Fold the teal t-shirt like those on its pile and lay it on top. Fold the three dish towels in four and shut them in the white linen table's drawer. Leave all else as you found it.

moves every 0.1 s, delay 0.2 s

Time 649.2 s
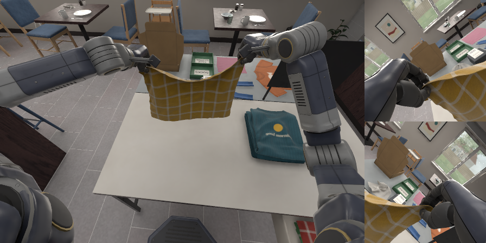C553 R555577380499592538482462591000t516546622i522556625m504554624r487551621l472553609e594593290 L466583375505593537488537408000t517453621i522441625m504445623r488447621l472445609e391547292 E505552

R500501499 L499498498500499500500
hold
hold
hold
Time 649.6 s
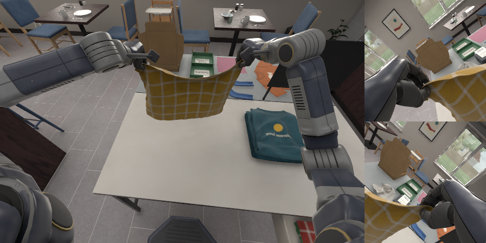C553 R554581380493593537483463591000t515546622i522556625m504554624r487551621l472553609e594596289 L463580374502593538495538407000t517453621i522441625m504446623r488447621l472445609e391547291 E505552

hold
L500499499
R499500499
hold
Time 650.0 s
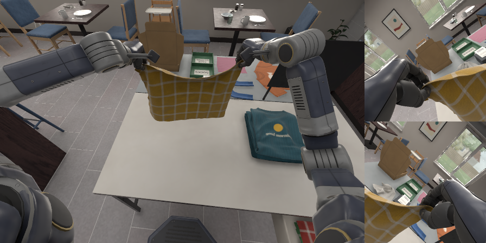C553 R554581380494593537483463591000t515546622i522556625m504554624r487551621l472553609e594596289 L463580374502593537495538407000t517453621i522441625m504446623r488447621l472445609e391547291 E505552

L500500499
hold
hold
hold
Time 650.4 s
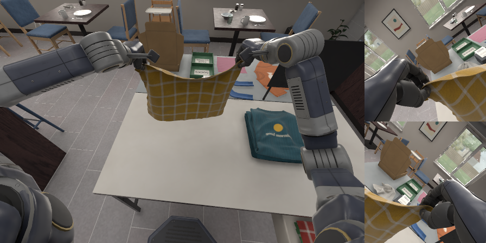C553 R554581380494593537483463591000t515546622i522556625m504554624r487551621l472553609e594596289 L463581375502593537495538407000t517453621i522441625m504446623r488447621l472445609e391547291 E505552

hold
hold
hold
hold
